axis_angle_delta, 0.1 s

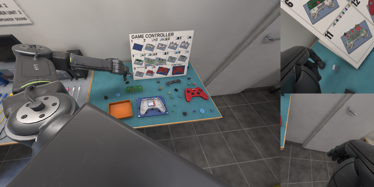R 350 -455 290, 0 0 -100, 100 0 0, 81, tips 13 -10 103, 18 89 104, 3 89 105, -11 90 102, -24 88 86. L 472 342 45, 0 -1 -100, -94 -35 0, 32, tips 13 -9 91, 13 -70 92, 5 -36 62, -8 -33 55, -18 -32 50. Base. Head 29 59. Camera 111 32 569, 46 25 -85, 48 -88 0

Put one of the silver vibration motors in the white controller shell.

right position: 0.0 0.0 0.0
left position: 4.6 4.0 -0.1; rotation: 0.08 0.00 1.00 4.6; gripper: 3.2; thumb: 0.0 0.0 0.1; index: 0.0 0.0 0.1; middle: 0.0 0.0 -0.1; ring: 0.0 0.0 0.0; little: 0.0 -0.1 -0.1
base: 0.0 0.0 0.0
